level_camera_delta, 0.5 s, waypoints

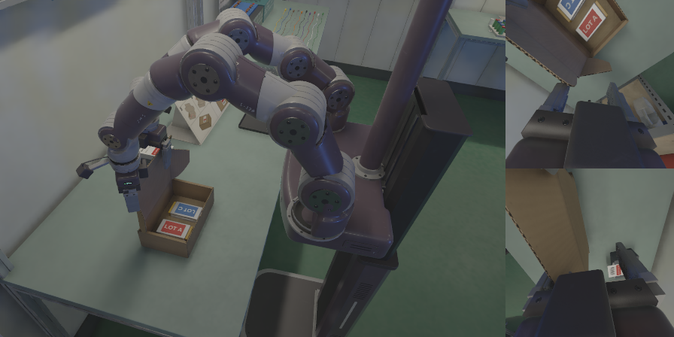R -262 659 737, -6 100 1, -97 -6 25, 94. L -270 646 578, -8 99 9, 31 11 -94, 70. Base. Camera 1679, 4 68 74, 100 -6 0

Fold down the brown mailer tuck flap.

R502502500 L500500500 B500501500
